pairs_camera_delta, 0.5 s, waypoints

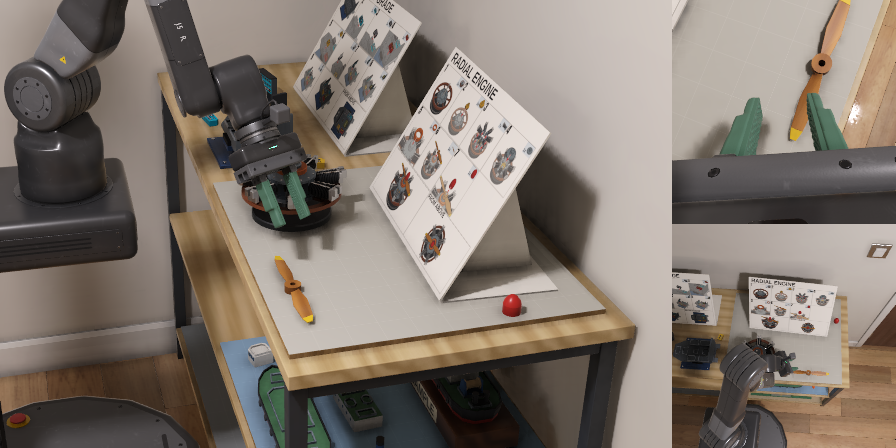R -71 -14 1687, 37 93 -3, -75 28 -60, 39. Base. Camera 836, 1 -90 -44

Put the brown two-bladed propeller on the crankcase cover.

position x=-4 y=+65 z=-46 rotation rx=-0.4 ry=+6.4 rz=+3.1 | base forward=+0 left=+0 turn_left=+0.0
